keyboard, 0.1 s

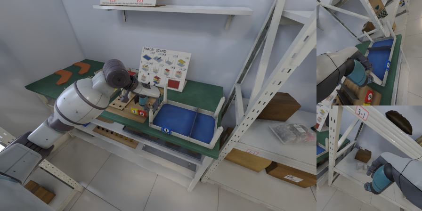R 650 226 142, 0 100 2, 39 -1 92, 28, tips 21 34 153, 30 82 155, 6 82 155. L -37 429 456, -1 99 13, -93 4 -37, 9, tips 20 -41 153, 35 -70 155, 8 -72 154. Base. Head 23 42. Camera 594, 0 67 74, 100 0 0

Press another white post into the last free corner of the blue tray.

L> f2 s1 x9 thumb 0 3 1 index 0 -2 1 middle 1 -1 0
